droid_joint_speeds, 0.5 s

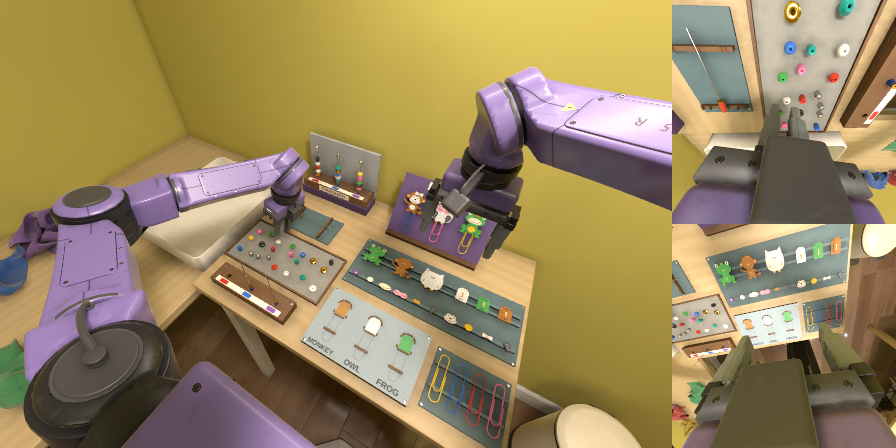R joints 134 2 58 77 113 93 -151, 488 39 286, 0 0 -100, 0 -100 0, 94. L joints 76 71 93 95 42 107 73, 488 443 63, -6 20 -98, -99 13 8, 16. Torso joints 770. Base. Camera 118 42 653, 57 36 -74, 53 -85 0

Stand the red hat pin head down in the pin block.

[0.00, 0.00, 0.00, 0.00, 0.00, 0.00, 0.00, 0.00, 0.19, -0.51, -0.32, -0.33, -0.66, 0.33, 0.23, 0.83, 0.000, 0.000, 0.000, 0.000]
